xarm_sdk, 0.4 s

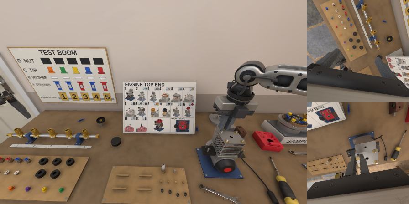R 401 -330 215, 1 0 -100, -18 -98 0, 12. L 410 361 312, 27 11 -96, 66 -75 10, 110. Base. Camera 128 -14 538, 82 -13 -55, -16 -99 0
right.set_servo_cartesian([400.9, -330.3, 215.3, -179.9, -0.3, -10.6])
right.set_gripper_position(94)
left.set_servo_cartesian([410.0, 361.4, 311.7, 173.8, -16.1, 43.2])
left.set_gripper_position(850)
base.move(0.0, 0.0, 0.0)

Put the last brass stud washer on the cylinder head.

right.set_servo_cartesian([400.0, -329.9, 208.2, -179.7, -4.8, -10.6])
right.set_gripper_position(55)
base.move(-0.2, 0.0, 0.0)
